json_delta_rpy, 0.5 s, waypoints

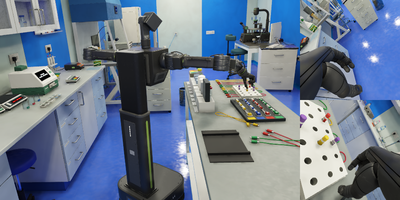R 519 -541 89, 3 -22 -97, 93 -34 11, 23, tips 12 15 104, 13 64 105, 5 37 62, -8 34 55, -18 33 50. L 281 532 135, 0 1 -100, -67 -74 0, 36, tips 13 -15 105, 20 -64 105, 6 -64 105, -8 -34 55, -18 -33 50. Base. Camera -1220 -1184 614, 69 64 -32, 66 -75 -6

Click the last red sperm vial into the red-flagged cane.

{"right": {"position": {"x": 188.4, "y": 71.2, "z": -2.6}, "rotation": {"roll": -19.9, "pitch": 12.5, "yaw": 24.7}, "grip": 0.28, "thumb": {"thumb_x": 0.2, "thumb_y": 0.5, "thumb_z": 0.2}, "index": {"index_x": -0.3, "index_y": -0.1, "index_z": 0.1}, "middle": {"middle_x": 0.0, "middle_y": -0.2, "middle_z": -0.6}, "ring": {"ring_x": 0.0, "ring_y": 0.1, "ring_z": 0.0}, "little": {"little_x": 0.3, "little_y": -0.2, "little_z": 0.1}}, "left": {"position": {"x": 0.1, "y": 0.0, "z": -0.2}, "rotation": {"roll": -0.1, "pitch": -0.1, "yaw": 0.0}, "thumb": {"thumb_x": -0.2, "thumb_y": -0.1, "thumb_z": 0.2}, "middle": {"middle_x": 0.0, "middle_y": -0.9, "middle_z": 0.2}, "ring": {"ring_x": 0.0, "ring_y": 0.0, "ring_z": 0.1}, "little": {"little_x": 0.1, "little_y": 0.0, "little_z": 0.0}}, "base": {"forward": -0.1, "left": -0.1, "turn_left": 0.0}}
